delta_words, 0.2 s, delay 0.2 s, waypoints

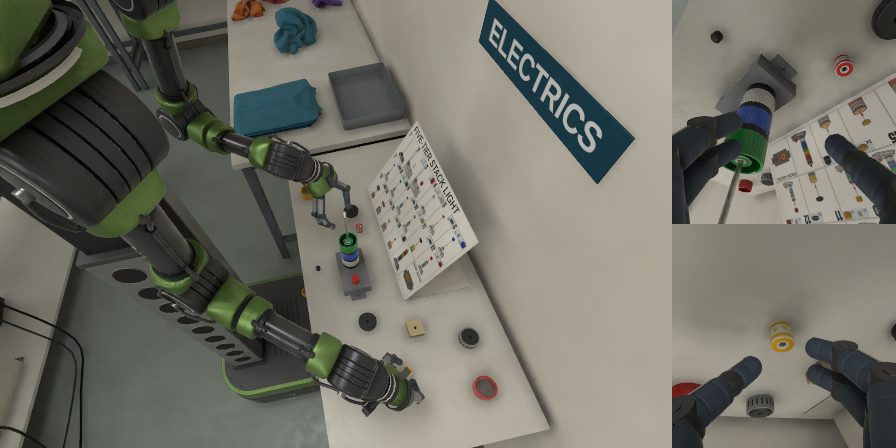R 76 884 160, 28 89 36, -68 -8 73, 34, tips 0 -26 145, 12 25 147, -12 25 147. L -67 779 558, 29 91 -30, 63 5 77, 64, tips 0 41 145, 12 -40 147, -12 -40 147. Base. Camera 947, -8 83 56, 100 9 0

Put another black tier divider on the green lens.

R near 1 open 1t500500501i500500500m500500500 L right 13 down 60 away 91 tipnear 3 ccw 2 tipright 2 open 1t500500500i500500500m500500500 B501500500
